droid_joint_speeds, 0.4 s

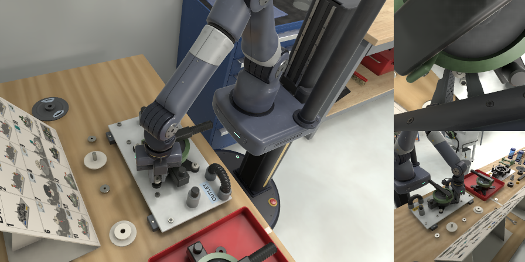R joints -18 43 89 0 48 -54, 494 142 34, 0 0 -100, -95 31 0, 20. Torso joints 543. Base. Camera 709 546 740, -42 -53 -74, -86 50 13

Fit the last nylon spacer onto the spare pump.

[0.00, 0.04, 0.01, 0.00, -0.05, 0.00, 0.87, 0.000, 0.000, 0.000, 0.000]
